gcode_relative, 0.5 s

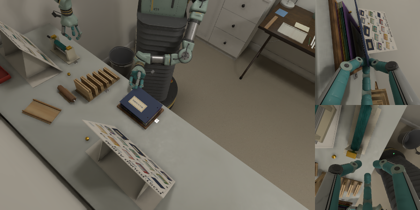R 263 -530 156, 0 0 -100, -69 73 1, 31, tips 0 -24 147, 20 12 146, -20 12 147. L 544 -131 63, 100 -6 -7, 8 22 97, 0, tips 0 9 145, 8 -2 146, -2 -5 143. Base. Camera 1270 -103 968, -56 9 -82, -2 99 12

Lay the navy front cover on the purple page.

T1 G91 G1 X0.0 Y0.0 Z0.0 A0.0 B0.0 C0.0 S31.5
T2 G91 G1 X1.0 Y0.2 Z0.6 A-3.9 B0.0 C0.8 S3.2
T2 M100 (thumb) 1.0 8.6 7.5
T2 M100 (index) 3.5 -7.9 5.4
T2 M100 (middle) -9.2 -5.7 9.4
